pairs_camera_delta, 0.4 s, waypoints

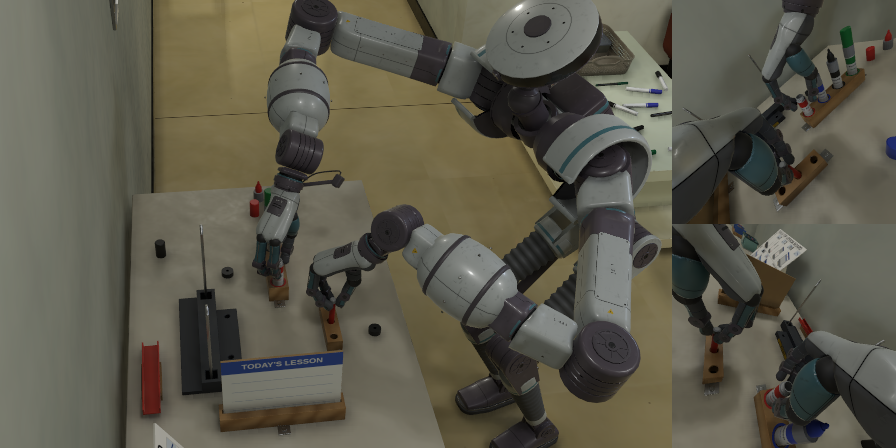R -127 87 1961, -4 79 62, -50 52 -69, 30, tips 21 32 154, 34 83 155, 9 83 155. L -5 158 1881, -5 79 62, 100 9 -4, 2, tips 22 -44 152, 34 -67 154, 9 -67 154. Base. Camera 1384, 4 -78 -62

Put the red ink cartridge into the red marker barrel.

R: position x=+0 y=-9 z=-7 grip=+3 thumb thumb_x=+0 thumb_y=-2 thumb_z=-1 index index_x=+0 index_y=+2 index_z=-1 middle middle_x=+0 middle_y=+2 middle_z=-1 | L: position x=+0 y=+0 z=+0 grip=-2 thumb thumb_x=+0 thumb_y=-4 thumb_z=-1 index index_x=-1 index_y=+2 index_z=-1 middle middle_x=+0 middle_y=+3 middle_z=-1 | base forward=+0 left=+0 turn_left=+0.0
